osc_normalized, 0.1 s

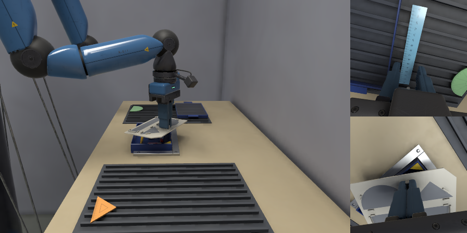R 482 -100 73, 0 0 -100, -49 -87 0, 5. L 497 293 49, -1 0 -100, -100 -5 1, 31. Base. Camera 472 -848 317, 5 96 -29, 100 -5 1

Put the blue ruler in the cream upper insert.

[-0.010, 0.037, 0.001, -0.002, 0.000, 0.114, 1.00, 0.000, 0.000, 0.000, 0.000, 0.000, 0.000, 0.35, 0.000, 0.000, 0.000]
